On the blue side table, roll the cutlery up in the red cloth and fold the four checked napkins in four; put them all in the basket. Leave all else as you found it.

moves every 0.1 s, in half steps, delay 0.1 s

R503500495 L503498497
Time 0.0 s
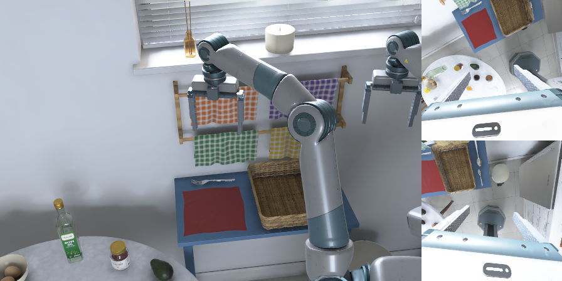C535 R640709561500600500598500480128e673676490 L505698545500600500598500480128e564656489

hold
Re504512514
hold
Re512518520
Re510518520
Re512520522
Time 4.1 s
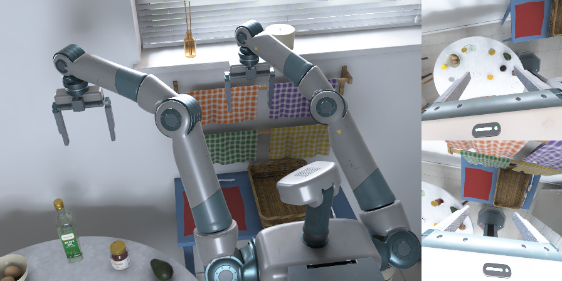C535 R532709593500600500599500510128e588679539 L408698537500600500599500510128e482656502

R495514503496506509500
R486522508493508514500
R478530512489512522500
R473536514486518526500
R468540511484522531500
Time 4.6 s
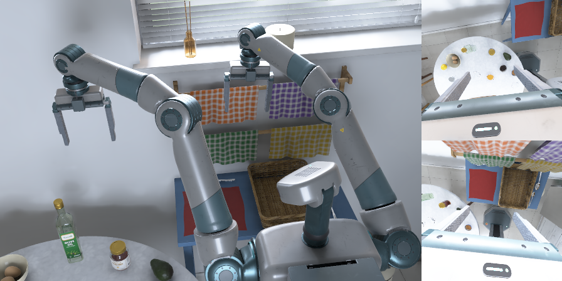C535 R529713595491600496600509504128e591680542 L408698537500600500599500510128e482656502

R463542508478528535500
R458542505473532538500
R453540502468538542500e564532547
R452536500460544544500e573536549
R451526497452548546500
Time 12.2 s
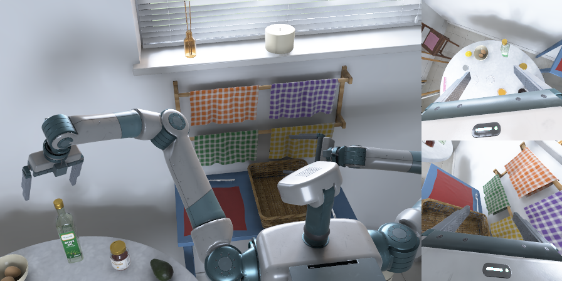C535 R569770605422533553522435573128e703749544 L380717506458588522575521563128e468691538

L485396460488494570500e483586544
L496390462479500574500e476596542
L505394464465506576500e464608537
L510406466449510572500e454618529
L512426468433512566500e440626516
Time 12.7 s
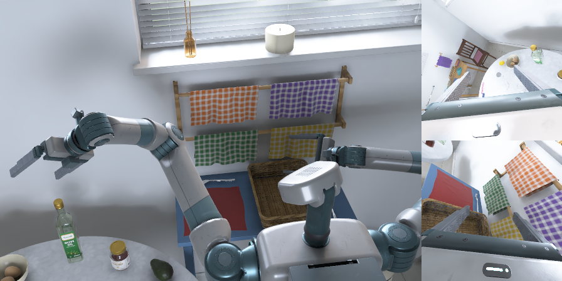C535 R570771605422532553522435573128e703749544 L378696498419557511553563557128e464709546

L514444467420514557500e431628504
L516460467411512547500e423626490
L516470469407508540500e421622478
L519476472404504534500e423620469
L523478479399502532500e424614458
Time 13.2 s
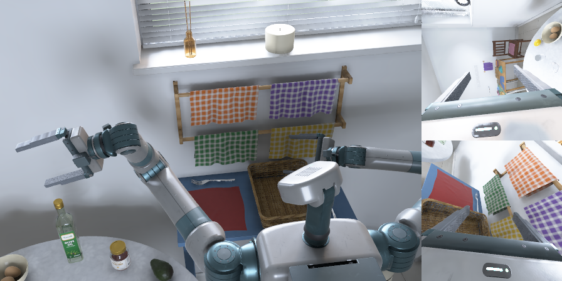C535 R569771605422532553522435573128e703749543 L381685492402521493521598495128e446739545

L531474485394500529500e427608451
L537468492392496529500e429604445
L544462501388492530500e430594434
L549452514385486533500e433592427
L558440530379480537500e435582420
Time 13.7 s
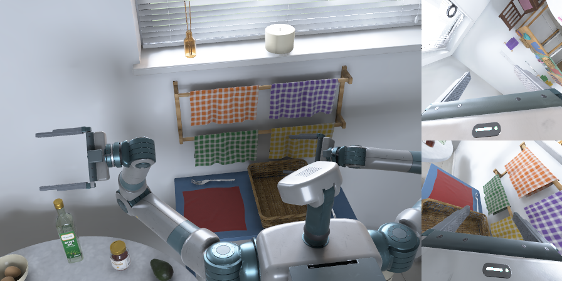C535 R569771605422532553522435573128e703749543 L389678491402489485504567426128e431759533

L569428548375474542500e441572419
L583418569372466549500e444564414
L600410595371460558500e445554411
L617412626371456568500e448546408
L633424657374454578500e450538406
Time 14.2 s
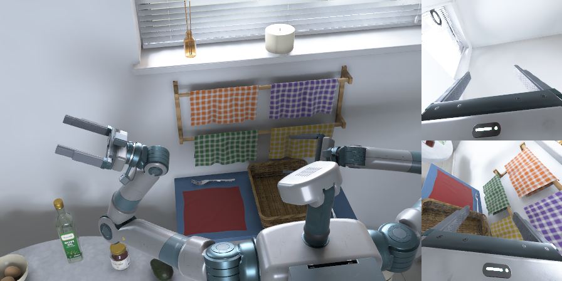C535 R569771605422532553522435573128e703749544 L407662507418443494518483403128e418772515

L652448687376452587500e454528405
L666484710381454596500e454520400
L674526722389458603500e459512401
L673572720398464604500e459506401
L668616709408472606500e464496404
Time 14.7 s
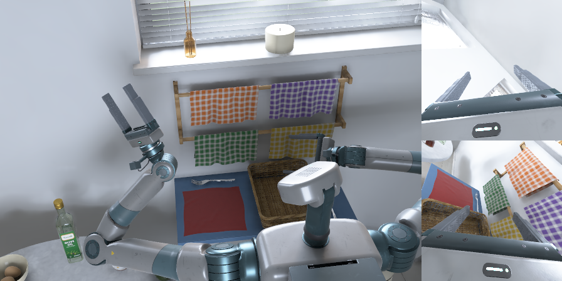C535 R569771605422532553522435573128e703749544 L441660550465414538573449453128e409776496

L661652689417480605500e467488407
L650680663426490603500e470482411
L636692629437500596500e474476420
L624694597447510587500e477470430
L609684566457518578500e482468441
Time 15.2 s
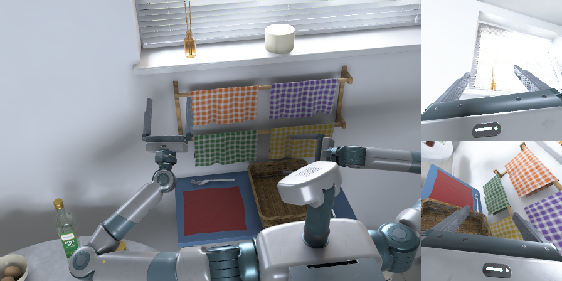C535 R569770605422533553522435573128e703749544 L471696583516438577597496477128e404773479

R501498498 L595666538466526567500
L581644517471530555500
L571618502477534546500
L559598490479536537500
L550578485482536532500
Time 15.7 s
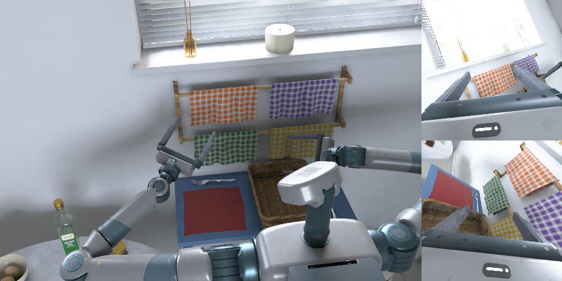C535 R569770605422533553522435573128e703749544 L489726588552468579585528455128e401767471

L538566481482534526500
L530554480482532524500e497480497
L520550480479530520500e498484499
L512550482477526521500e499484502
L503550487474522519500e500486506
